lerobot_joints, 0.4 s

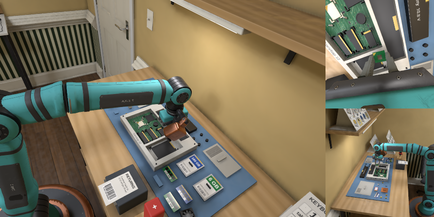R joints 28 5 92 0 83 87, 639 -304 81, 0 0 -100, 91 -42 0, 32. Base. Camera 134 -617 743, 60 44 -67, 65 -75 8
{"j1.pos": 27.7, "j2.pos": 5.2, "j3.pos": 91.7, "j4.pos": -0.2, "j5.pos": 82.8, "j6.pos": 86.9, "grip.pos": 29, "forward.pos": 0.0, "left.pos": 0.0, "turn_left.pos": 0.0}

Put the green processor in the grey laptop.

{"j1.pos": 17.2, "j2.pos": -1.8, "j3.pos": 99.8, "j4.pos": 0.2, "j5.pos": 81.7, "j6.pos": 89.9, "grip.pos": 22, "forward.pos": 0.0, "left.pos": 0.0, "turn_left.pos": 0.0}
